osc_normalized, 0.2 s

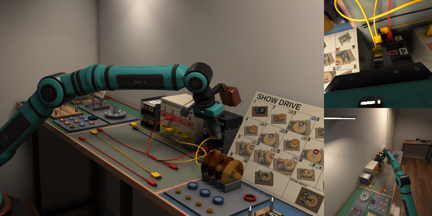R 442 -943 108, 33 -16 -93, 27 96 -7, 22. Camera -764 -1618 576, 77 58 -27, 61 -79 3

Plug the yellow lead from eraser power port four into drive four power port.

[0.003, 0.005, -0.003, 0.000, 0.003, 0.003, 0.39]
